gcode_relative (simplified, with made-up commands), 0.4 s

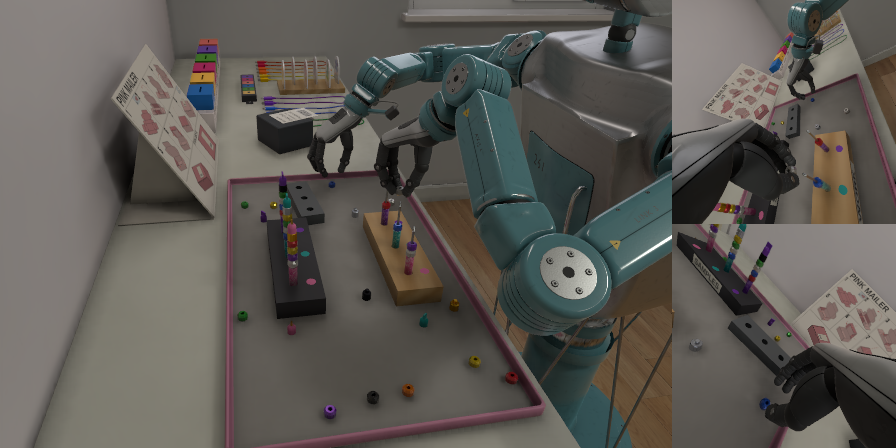R 500 -300 54, 0 1 -100, 99 17 0, 27, tips 15 26 125, 24 68 125, 6 68 125. L 440 4 164, 0 0 -100, -64 77 0, 7, tips 15 -36 124, 24 -59 125, 7 -58 125. Base. Camera 686 693 547, -17 -83 -54, -98 18 3

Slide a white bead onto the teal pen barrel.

T1 G91 G1 X0.2 Y-0.6 Z-0.2 A0.0 B0.0 C0.0 S27.2
T2 G91 G1 X-0.9 Y-0.2 Z-5.4 A0.0 B0.0 C0.0 S0.0
